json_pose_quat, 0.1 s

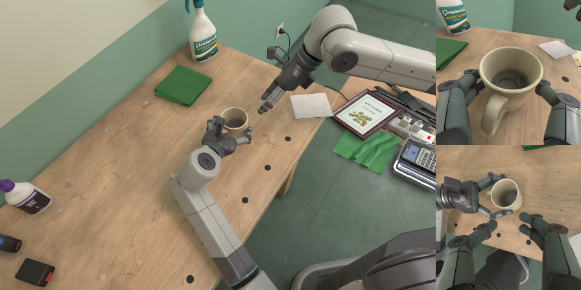R 554 296 160, 4 51 -86, 80 -53 -27, 37, tips 0 -27 145, 12 26 147, -12 26 147. L 573 383 59, 76 -47 -44, -53 -85 -1, 72, tips 0 47 145, 12 -42 147, -12 -42 147. Camera 94 457 726, 54 -2 -84, -16 -99 -7
{"right": {"position": [0.554, 0.296, 0.160], "rotation": [0.226, -0.864, -0.429, -0.135], "gripper": 0.037, "thumb": [0.000, -0.027, 0.145], "index": [0.012, 0.026, 0.147], "middle": [-0.012, 0.026, 0.147]}, "left": {"position": [0.573, 0.383, 0.059], "rotation": [0.144, 0.815, -0.236, 0.509], "gripper": 0.072, "thumb": [0.000, 0.047, 0.145], "index": [0.012, -0.042, 0.147], "middle": [-0.012, -0.042, 0.147]}}

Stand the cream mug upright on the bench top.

{"right": {"position": [0.570, 0.283, 0.139], "rotation": [0.233, -0.900, -0.352, -0.110], "gripper": 0.030, "thumb": [0.000, -0.023, 0.145], "index": [0.012, 0.022, 0.146], "middle": [-0.012, 0.022, 0.146]}, "left": {"position": [0.573, 0.384, 0.057], "rotation": [0.143, 0.816, -0.235, 0.508], "gripper": 0.074, "index": [0.012, -0.044, 0.147], "middle": [-0.012, -0.043, 0.147]}}
